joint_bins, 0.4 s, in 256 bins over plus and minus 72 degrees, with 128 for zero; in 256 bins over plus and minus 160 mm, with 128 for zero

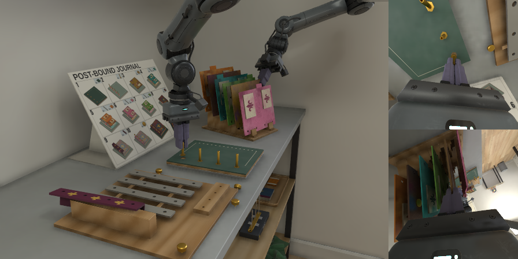R joints 13 69 -34 92 -56 28 32, 400 -332 994, 12 77 -63, -93 32 21, 3. L joints 68 17 -101 63 -65 -11 100, 516 131 881, 0 0 -100, 59 81 0, 6. Torso joints 662. Base. Camera 87 997 1220, 39 -87 -29, -91 -41 -1

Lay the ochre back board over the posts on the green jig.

134 139 138 141 120 133 143 1 127 128 127 127 130 128 125 0 128 128 128 128
